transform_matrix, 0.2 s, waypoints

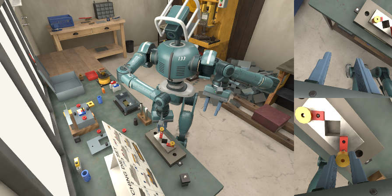R 461 73 95, 0 0 -100, 49 -87 0, 23. L 386 294 251, 30 -5 -95, -20 -98 0, 44. Base. Camera 1040 282 788, -71 -36 -61, -44 90 -3
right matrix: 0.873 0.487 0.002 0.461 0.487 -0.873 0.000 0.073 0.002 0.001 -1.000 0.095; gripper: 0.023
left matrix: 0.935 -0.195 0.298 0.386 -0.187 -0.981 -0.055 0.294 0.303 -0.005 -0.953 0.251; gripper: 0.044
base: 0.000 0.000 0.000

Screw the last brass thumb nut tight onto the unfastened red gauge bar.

right matrix: 0.873 0.487 0.000 0.461 0.487 -0.873 0.008 0.072 0.004 -0.007 -1.000 0.089; gripper: 0.000
left matrix: 0.934 -0.195 0.298 0.386 -0.187 -0.981 -0.055 0.294 0.303 -0.005 -0.953 0.251
